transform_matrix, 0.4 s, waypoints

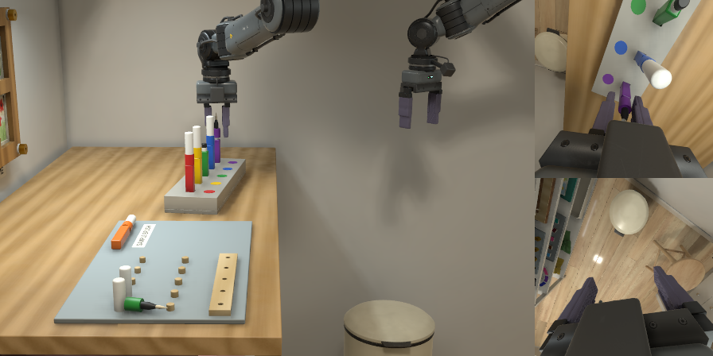R 80 -250 140, 0 0 -100, -17 -99 0, 94. L 450 67 111, 0 0 -100, 69 73 0, 30. Base. Camera -761 1309 437, 63 -74 -25, -76 -65 0
right matrix: 0.985 -0.170 0.002 0.080 -0.170 -0.985 0.003 -0.250 0.002 -0.003 -1.000 0.140; gripper: 0.094
left matrix: -0.727 0.686 -0.003 0.450 0.686 0.727 -0.003 0.067 0.000 -0.005 -1.000 0.111; gripper: 0.030
base: 0.000 0.000 0.000

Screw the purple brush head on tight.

right matrix: 0.985 -0.170 0.003 0.080 -0.170 -0.985 0.004 -0.250 0.002 -0.004 -1.000 0.139
left matrix: -0.721 0.693 -0.003 0.451 0.693 0.721 -0.003 0.068 0.000 -0.005 -1.000 0.112; gripper: 0.013
